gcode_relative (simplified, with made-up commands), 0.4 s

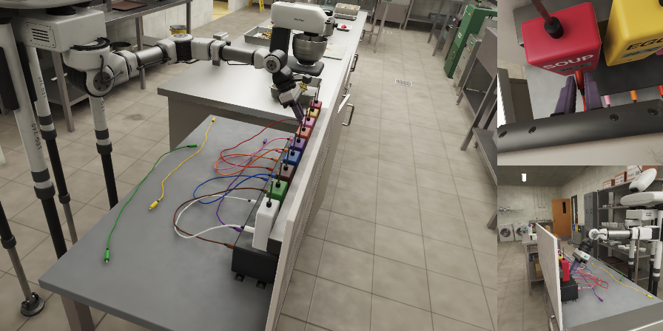R 862 312 164, 55 1 -84, -1 -100 -2, 14. Base. Camera 1002 -885 717, -22 81 -55, 95 31 9

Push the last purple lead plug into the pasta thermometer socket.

G91 G1 X-2.3 Y0.3 Z3.7 A-0.3 B-0.3 C0.0 S22.7
